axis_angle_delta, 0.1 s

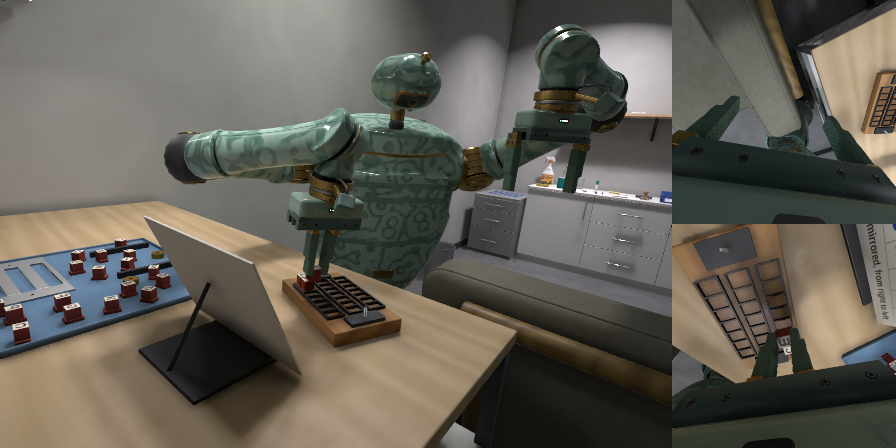R 500 -239 79, -8 -10 -99, 31 -95 7, 17. L 512 142 231, 0 0 -100, 0 -100 0, 110. Base. Camera 1079 -331 301, -95 20 -24, 19 98 6

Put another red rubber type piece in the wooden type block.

right position: 0.0 -0.1 -0.2; rotation: -0.21 0.42 0.88 0.1; gripper: 1.3
left position: 0.0 0.0 0.0
base: 0.0 0.0 0.0
